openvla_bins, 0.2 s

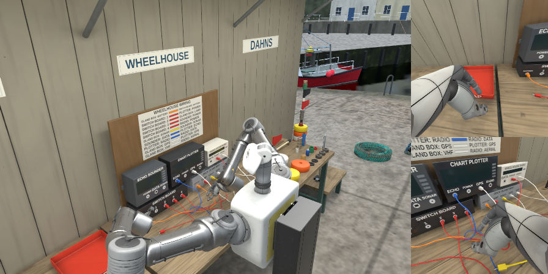R 19 363 1757, -62 74 25, -9 -38 92, 16, tips 15 28 134, 16 74 135, 6 47 80, -11 44 71. L -321 456 1312, 15 68 72, 96 8 -28, 16, tips 15 -28 134, 16 -74 135, 7 -47 80, -11 -44 71. Base. Camera 1168, -3 -92 -38

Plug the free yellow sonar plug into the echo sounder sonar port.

141 133 132 126 116 122 39 128 128 128 128 128 128 128 128 128 128 128 128 128 128 128 128 128 128 39 128 128 128 128 128 128 128 128 128 128 128 128 128 128 128
